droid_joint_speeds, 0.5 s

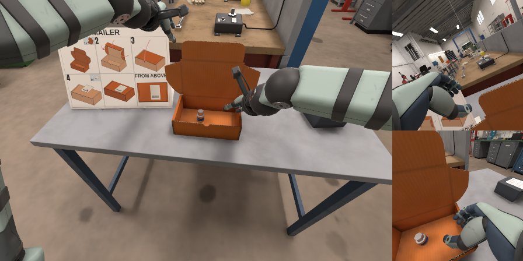R joints 131 21 58 101 51 9 54, 598 -46 121, 35 64 -68, 71 -66 -25, 36, tips 13 15 104, 18 64 105, 4 63 105, -10 64 102. L joints 145 19 44 76 38 -1 -6, 688 152 304, 50 -26 -83, -86 -29 -43, 35, tips 13 -15 104, 18 -63 105, 3 -63 105, -10 -64 102. Torso joints 563. Base. Camera 133 11 495, 67 8 -73, 13 -99 0

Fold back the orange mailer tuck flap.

[0.00, -0.06, 0.04, -0.02, 0.35, -0.16, 0.66, 0.55, 0.000, 0.000, 0.000, 0.000, 0.000, 0.000, 0.000, 0.000, 0.000, 0.000, 0.000, 0.000, -0.18, -0.54, -0.03, -0.62, 0.01, -0.39, -0.39, 0.56, 0.000, 0.000, 0.000, 0.000, 0.000, 0.000, 0.000, 0.000, 0.000, 0.000, 0.000, 0.000, 0.000, 0.000, 0.000, 0.000]
